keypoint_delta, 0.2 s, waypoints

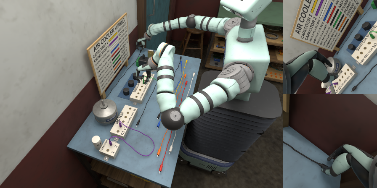R -25 795 1243, -7 98 -17, -92 0 39, 12, tips 13 22 105, 13 57 105, 6 37 62. L -6 596 633, -10 97 -24, 93 0 -35, 12, tips 12 -22 104, 13 -57 105, 5 -36 62. Base. Camera 1581, -1 74 68, 100 2 0

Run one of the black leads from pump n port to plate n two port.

R499485493500502512508502508t500500500i500499500m500500500 L500500500496500501504500498t500500500i500500500m500500500 B500500500
